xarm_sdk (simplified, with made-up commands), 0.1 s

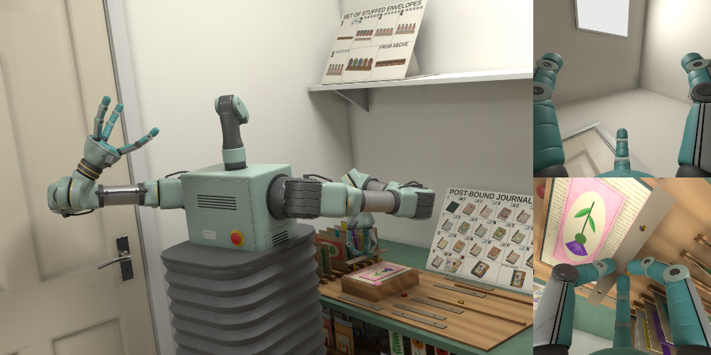R 455 -122 118, 0 -6 -100, 24 97 -6, 15, tips 0 -18 145, 13 8 143, -10 8 143. L -262 80 680, 53 -39 75, 43 -64 -64, 142, tips 0 82 147, 71 -41 147, -71 -41 147. Base. Camera -1237 -1199 756, 74 64 -17, 64 -76 -11
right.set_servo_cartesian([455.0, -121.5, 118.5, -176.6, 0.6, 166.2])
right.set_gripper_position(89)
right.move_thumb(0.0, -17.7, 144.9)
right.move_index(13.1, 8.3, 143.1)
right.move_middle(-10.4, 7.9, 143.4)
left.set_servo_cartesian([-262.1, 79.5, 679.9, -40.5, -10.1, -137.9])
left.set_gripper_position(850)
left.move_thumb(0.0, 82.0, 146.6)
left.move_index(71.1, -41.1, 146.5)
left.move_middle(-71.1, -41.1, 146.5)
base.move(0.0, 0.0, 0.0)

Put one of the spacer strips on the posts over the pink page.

right.set_servo_cartesian([456.4, -117.0, 113.8, -175.8, 0.9, 166.2])
right.set_gripper_position(2)
right.move_thumb(0.0, -14.0, 143.3)
right.move_index(12.2, 6.8, 142.7)
right.move_middle(-9.3, 5.3, 142.7)
left.set_servo_cartesian([-262.0, 79.8, 679.9, -40.4, -10.0, -137.9])
